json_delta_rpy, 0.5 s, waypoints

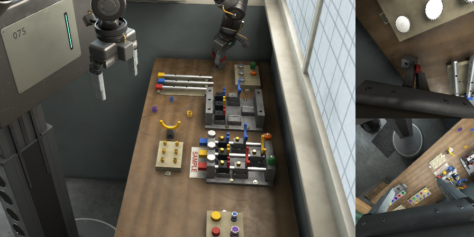R 312 42 406, 0 0 -100, 0 100 0, 110. L 206 799 44, -23 3 -97, -12 -99 -1, 8. Base. Camera 875 -577 964, -42 65 -63, 84 54 0

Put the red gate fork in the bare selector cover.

{"right": {"position": {"x": -0.1, "y": 0.2, "z": 0.0}}, "left": {"position": {"x": 1.5, "y": -2.3, "z": 38.3}, "rotation": {"roll": 0.0, "pitch": 0.0, "yaw": 0.4}, "grip": 0.00}}
